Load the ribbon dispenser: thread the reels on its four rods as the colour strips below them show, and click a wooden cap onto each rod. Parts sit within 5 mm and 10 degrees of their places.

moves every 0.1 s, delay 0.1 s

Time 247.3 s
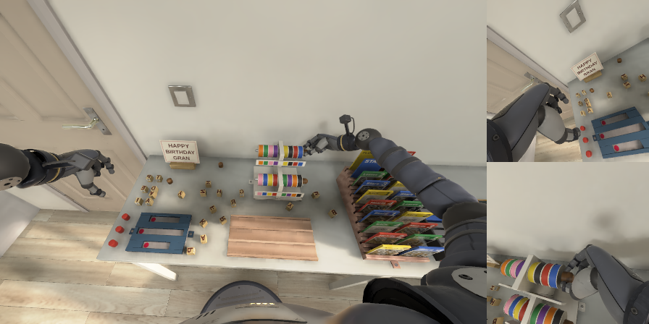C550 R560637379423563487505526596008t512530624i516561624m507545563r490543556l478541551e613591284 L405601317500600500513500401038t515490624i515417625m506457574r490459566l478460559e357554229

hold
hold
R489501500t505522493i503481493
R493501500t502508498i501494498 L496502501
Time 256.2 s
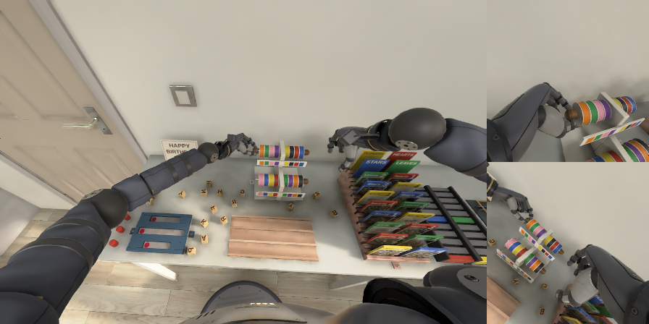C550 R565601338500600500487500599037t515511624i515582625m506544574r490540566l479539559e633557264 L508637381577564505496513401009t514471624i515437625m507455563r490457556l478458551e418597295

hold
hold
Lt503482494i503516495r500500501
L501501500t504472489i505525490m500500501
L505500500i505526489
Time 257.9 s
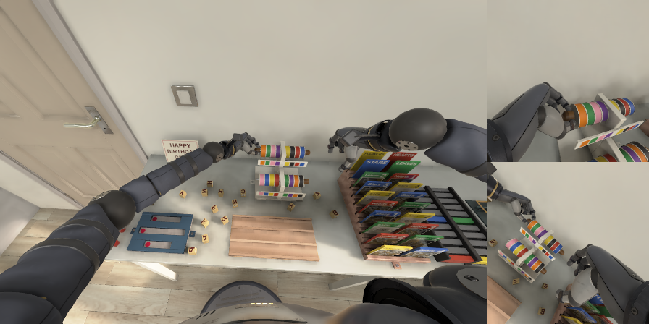C550 R566601338500600501487499599037t515511624i515582625m506544574r490540566l479539559e634557264 L512636381577564506497513401008t512471624i516441624m506456563r490457556l478458551e422599295

R501501502 L499503499t500502500i500498500
R500500501 L499502500t500503500i500497500
L498501500t500504500i500497500
R499499500 L492498499i500497500
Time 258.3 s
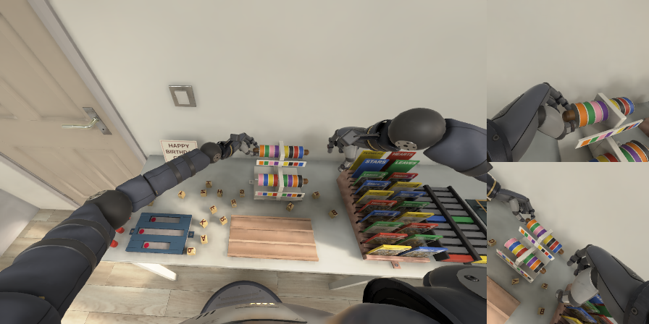C550 R565601338500600500487500599037t515511624i515582625m506544574r490540566l479539559e632557264 L510636381577563505496513401013t512474624i516438624m506456563r490457556l478458551e419598295

L485494499500500501500t501503500i500496500m500500502r500501501l500501501
R499500500 L476492499500500503500t502502500i500495501m500501506r500501502l500500503
L469493498500500505500i499495501m500502507r500502506l501502505e475490496
L468499496500500510500m500501507r500501504l500501503e476490496
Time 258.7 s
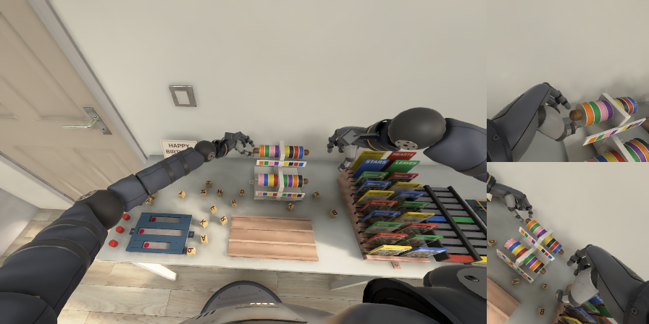C550 R565601338500600500487499599037t515511624i515582625m506544574r490540566l479539559e632558264 L504635381576565505496513401018t513478624i516433624m506456565r490458557l478459552e414596294

L470506495501500515500i499498500m500500502r500503504l501502505e481492496
R501500499 L472509495501500517500t501500500i500499500m500500502r500502503e485493496
L472510495500499518500m500500502r500501503l501501503e487492497
L471510495500499518500r500500502l500500502
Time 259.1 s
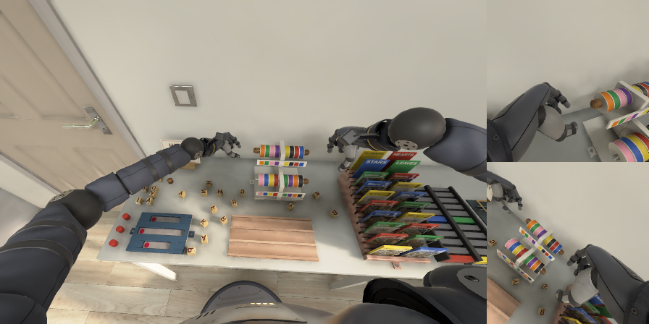C550 R565601338500600500487500599037t515511624i515582625m506544574r490540566l479539559e633557264 L490637379561579506494513401020t514478624i515429625m506457571r490461562l479461558e405593292

L470510495501500518500m500500502r500500502
L471511495501500518500m500499502r500500502
L471511495500500517500r500499501
L471511495500500517500r500499501
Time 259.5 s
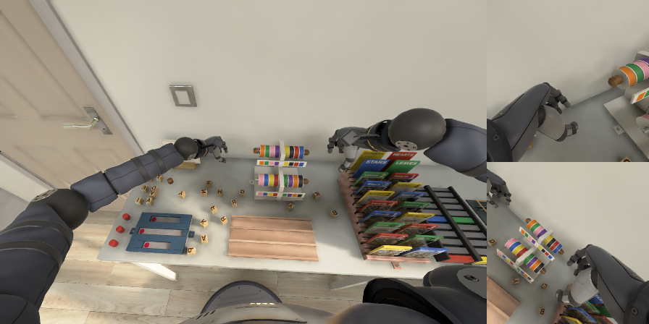C550 R565601338500600500487500599037t515511624i515582625m506544574r490540566l479539559e633557264 L476642376537593508491512401020t515478624i515429625m506457573r490461565l478461560e400590291

L472511494501500518500
L471511495501499518500t500499501e494493500
L471512495500499518500
L471512495500500518500
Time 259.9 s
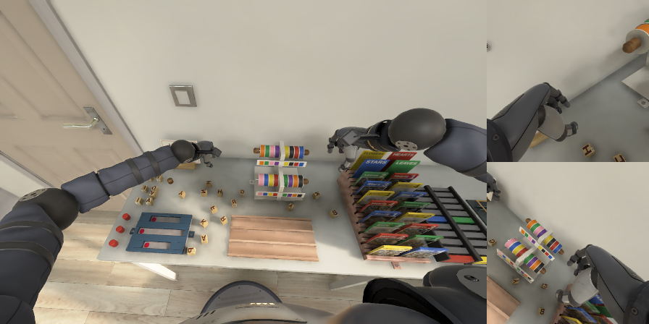C550 R565601338500600500487500599037t515511624i515582625m506544574r490540566l479539559e632557264 L461647374511599509489510401020t515478624i515429625m506457574r490460566l478461560e397587290

L471512495500500518500
L471512495501499518500
L471512495501499518500
L471513495500500517500
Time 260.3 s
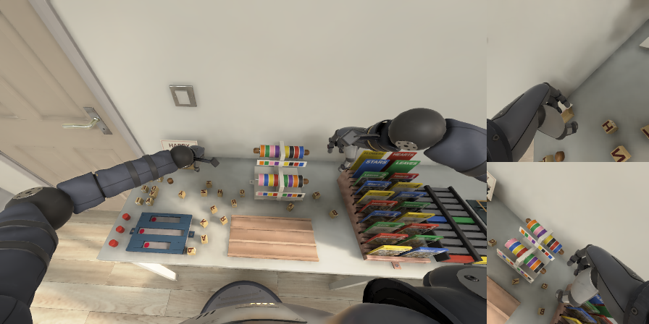C550 R565601338500600500487500599037t515511624i515582625m506544574r490540566l479539559e633557264 L447653372483598509487507401020t515477625i515429625m506457574r490460566l478461560e395586289

L471513495500500517500e500500500
L471513495501499518500e501499501
L471513495501499518500
L472513495500500518500
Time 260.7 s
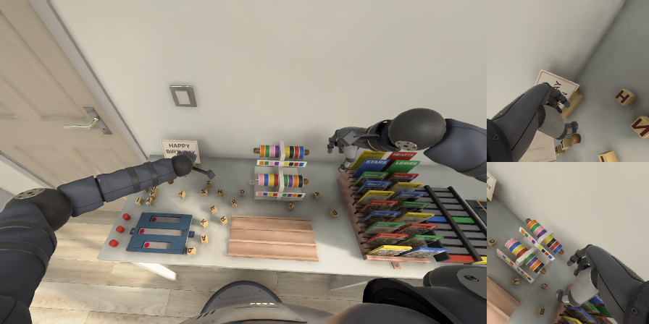C550 R565601338500600500487500599037t515511624i515582625m506544574r490540566l479539559e633557264 L433658370458590510487504401020t515477625i515429625m506457574r490460566l478461560e395587289

L471514494500500518500
L472513495501499517500
L474512496501499515500
L481509496500500511500
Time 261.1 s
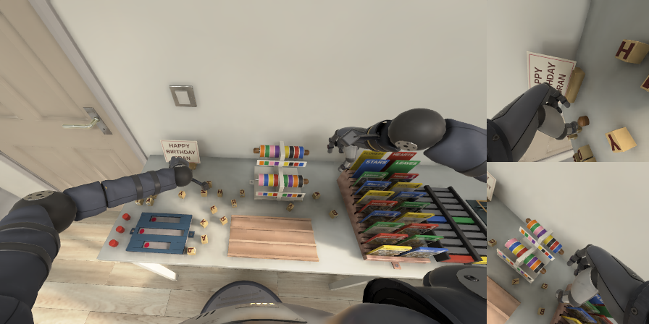C550 R565601338500600500487500599037t515511624i515582625m506544574r490540566l479539559e633557264 L418664367433574510487501401020t515477625i515429625m506457574r490460566l478461560e397590288

L488506497500500507500
L495502499501500504500
Le501498502
hold
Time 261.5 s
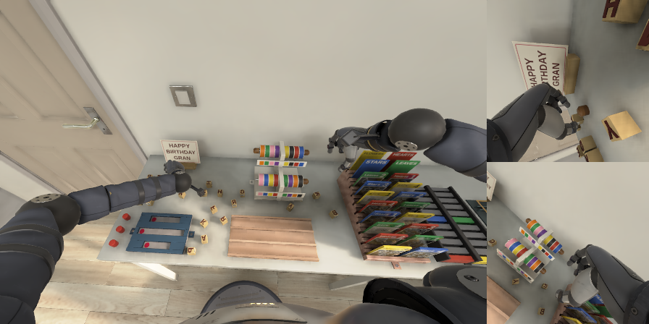C550 R565601338500600500487500599037t515511624i515582625m506544574r490540566l479539559e633557264 L413666366426567510487500401020t515477625i515429625m506457574r490460566l478461560e397591288

hold
L500507501
L500514501
L500517501
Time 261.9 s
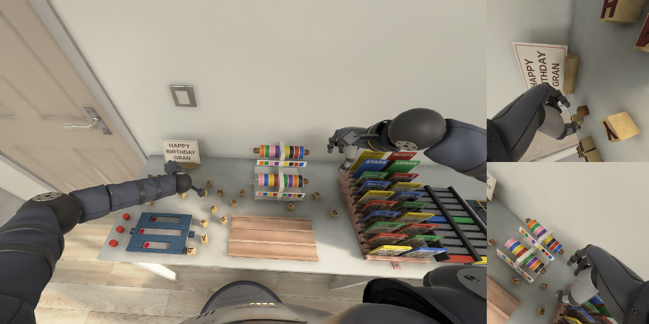C550 R565601338500600500487500599037t515511624i515582625m506544574r490540566l479539559e633557264 L413667366426567510487501401020t515477625i515429625m506457574r490460566l478461560e398591288

L500515500t500495500i500503500
L500509500t500494500i500511500
L499504500t500494500
Lt500494500i500505500
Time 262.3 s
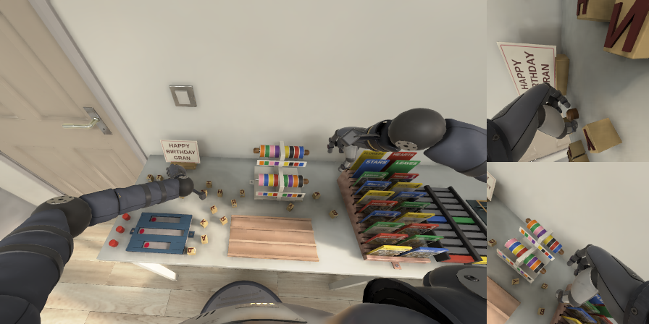C550 R565601338500600500487500599037t515511624i515582625m506544574r490540566l479539559e632557263 L413673367426567510487500401015t515474625i515432625m506457574r490460566l478461560e401594288

Lt500498499
Lt501494498i501505498m500500499r500500499l500500499
Lt501491497i501510497m500500497r500500497l501500497
Lt502489497i502512496
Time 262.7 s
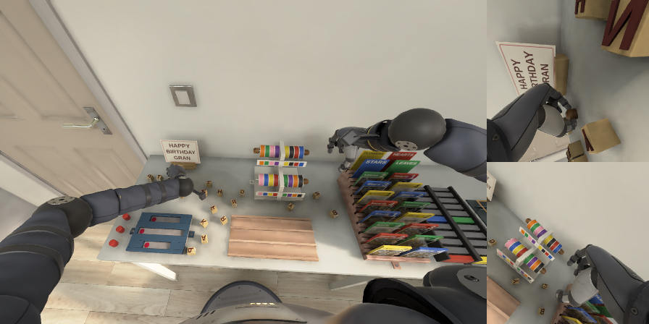C550 R565601338500600500487500599037t515511624i515582625m506544574r490540566l479539559e633557264 L413673367426567510487501401010t515471624i515436626m506456574r490460566l478461560e401594288

L500499500m500500497r500500497
L500493499t501489497m500500497r500500497l501500498
L501485500500500499500i501510497m500500497l501500498
L506475500499500497500m500500497r500500497l500500498e489485502
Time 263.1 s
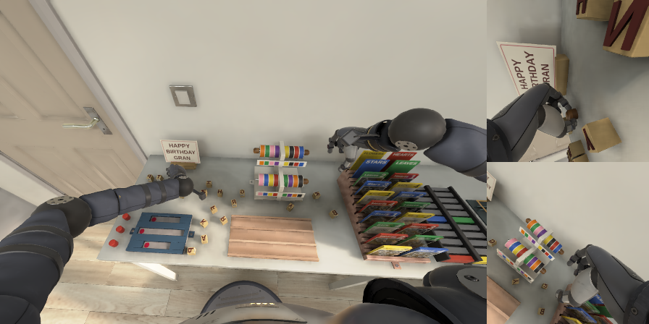C550 R565601338500600500487500599037t515511624i515582625m506544574r490540566l479539559e632557264 L413672366426567510487500401009t515471624i516438625m506456570r490460562l479461556e400594288

L513470499499500493500m500500497r500500497l500500498e487482502
L521476497500500488500
L528486496500500485500m500500497r500499497l500499498
L530491496499500483500
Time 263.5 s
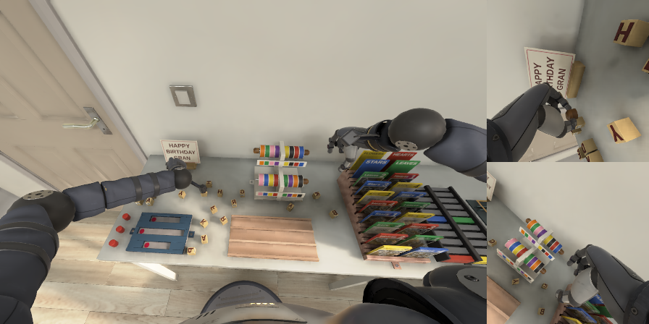C550 R565601338500600500487500599037t515511624i515582625m506544574r490540566l479539559e633557264 L419662366434574510487502401009t515471624i515438625m506456567r491460559l479461554e395588288

L531494496499501482500m500500497l500499498
L531496496500500482500e498500498
L531496496500500482500m500499498r499499499l500499499e499500499
L532496496499501482500
